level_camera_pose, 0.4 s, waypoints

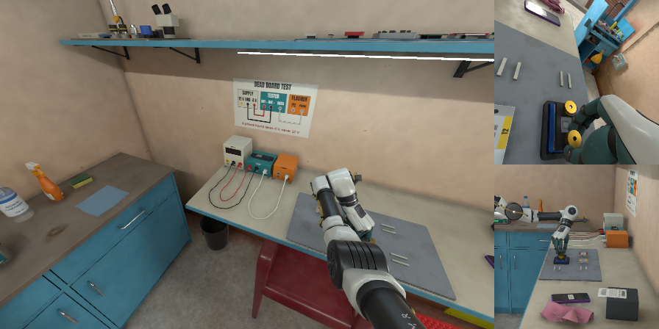R 394 602 424, 0 100 0, 60 0 -80, 19, tips 15 29 124, 24 62 125, 7 63 125, -10 43 56, -22 41 51. Base. Camera 653, 0 57 82, 100 0 0
R599650356500600500560500420019t500500500i500500500m500500500r500500500l500500500 B500500500

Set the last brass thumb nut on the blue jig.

R599651356500600500568500427020t500498500i500502500m500502500r499500500
